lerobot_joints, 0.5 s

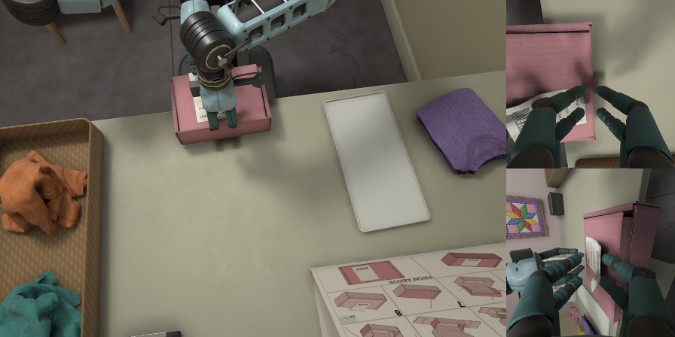R joints 75 18 -114 132 8 -109 -65, 392 -26 900, 86 1 -52, -52 -1 -86, 27, tips 18 -20 131, 19 24 132, -19 20 131, -19 -20 131. L joints 77 13 -83 78 75 -90 -116, 504 5 878, 4 0 -100, 100 0 4, 15, tips 19 16 131, 19 -15 131, -19 -16 131, -19 17 131. Torso joints 674. Base. Camera 848 43 1507, -33 2 -94, 12 99 -2
{"right_j1.pos": 75.3, "right_j2.pos": 18.1, "right_j3.pos": -113.7, "right_j4.pos": 132.3, "right_j5.pos": 8.2, "right_j6.pos": -108.9, "right_j7.pos": -65.1, "right_grip.pos": 24, "right_thumb_x.pos": 18.4, "right_thumb_y.pos": -19.7, "right_thumb_z.pos": 131.1, "right_index_x.pos": 18.6, "right_index_y.pos": 23.6, "right_index_z.pos": 131.9, "right_middle_x.pos": -18.6, "right_middle_y.pos": 19.5, "right_middle_z.pos": 130.9, "right_ring_x.pos": -18.6, "right_ring_y.pos": -20.1, "right_ring_z.pos": 131.2, "left_j1.pos": 76.7, "left_j2.pos": 12.6, "left_j3.pos": -83.4, "left_j4.pos": 78.0, "left_j5.pos": 74.6, "left_j6.pos": -89.7, "left_j7.pos": -115.7, "left_grip.pos": 14, "left_thumb_x.pos": 18.5, "left_thumb_y.pos": 16.2, "left_thumb_z.pos": 131.2, "left_index_x.pos": 18.6, "left_index_y.pos": -15.2, "left_index_z.pos": 131.1, "left_middle_x.pos": -18.6, "left_middle_y.pos": -16.4, "left_middle_z.pos": 130.9, "left_ring_x.pos": -18.6, "left_ring_y.pos": 16.6, "left_ring_z.pos": 131.3, "t1.pos": 673.6, "forward.pos": 0.0, "left.pos": 0.0, "turn_left.pos": 0.0}

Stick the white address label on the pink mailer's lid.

{"right_j1.pos": 75.9, "right_j2.pos": 19.5, "right_j3.pos": -113.7, "right_j4.pos": 134.0, "right_j5.pos": 8.2, "right_j6.pos": -109.4, "right_j7.pos": -65.1, "right_grip.pos": 21, "right_thumb_x.pos": 18.4, "right_thumb_y.pos": -19.6, "right_thumb_z.pos": 131.1, "right_index_x.pos": 18.6, "right_index_y.pos": 20.2, "right_index_z.pos": 131.5, "right_middle_x.pos": -18.6, "right_middle_y.pos": 20.1, "right_middle_z.pos": 130.7, "right_ring_x.pos": -18.6, "right_ring_y.pos": -19.7, "right_ring_z.pos": 131.1, "left_j1.pos": 74.4, "left_j2.pos": 13.8, "left_j3.pos": -84.7, "left_j4.pos": 81.1, "left_j5.pos": 73.1, "left_j6.pos": -88.2, "left_j7.pos": -113.5, "left_grip.pos": 15, "left_thumb_x.pos": 18.3, "left_thumb_y.pos": 16.1, "left_thumb_z.pos": 130.9, "left_index_x.pos": 18.6, "left_index_y.pos": -16.2, "left_index_z.pos": 131.2, "left_middle_x.pos": -18.6, "left_middle_y.pos": -16.2, "left_middle_z.pos": 131.0, "left_ring_x.pos": -18.6, "left_ring_y.pos": 15.6, "left_ring_z.pos": 131.3, "t1.pos": 674.1, "forward.pos": 0.1, "left.pos": 0.0, "turn_left.pos": 0.0}
